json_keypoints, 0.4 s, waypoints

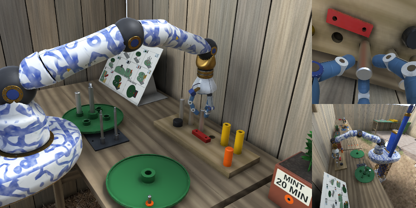R 700 -52 108, 5 0 -100, 18 98 0, 30, tips 0 -23 146, 19 11 147, -21 12 146. Base. Camera -22 -800 613, 50 75 -42, 84 -55 2
{"arm": {"points": [694.2, -51.5, 228.0, 695.0, -76.6, 108.0, 704.3, -27.3, 108.3], "thumb": [0.0, -23.1, 146.2], "index": [19.3, 11.0, 146.6], "middle": [-20.9, 11.6, 146.1]}, "base": [0.0, 0.0, 0.000]}

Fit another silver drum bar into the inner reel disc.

{"arm": {"points": [694.1, -51.5, 228.2, 696.1, -70.5, 108.2, 703.1, -33.3, 108.4], "thumb": [0.0, -16.6, 146.2], "index": [13.0, 6.8, 146.6], "middle": [-15.9, 9.1, 146.1]}, "base": [0.0, -0.2, 0.000]}
